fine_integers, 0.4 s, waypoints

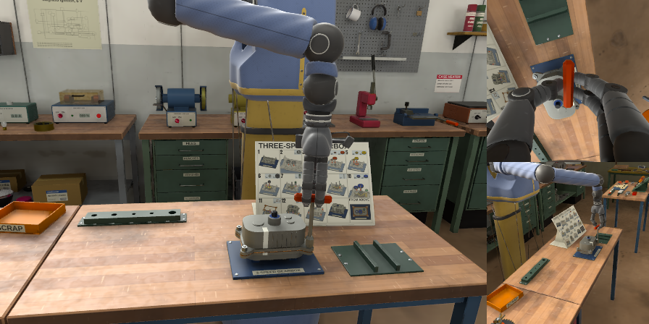R 844 -44 199, 5 1 -100, 97 -24 5, 12, tips 0 -17 177, 15 16 178, -15 18 178. Base. Camera 1659 -272 552, -95 6 -31, 6 100 2
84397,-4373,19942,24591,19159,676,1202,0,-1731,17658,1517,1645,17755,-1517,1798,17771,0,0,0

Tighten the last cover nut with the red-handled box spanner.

84366,-4303,20182,24376,19358,628,45,0,764,16480,1517,-34,17062,-1517,-408,16846,2,-3,1
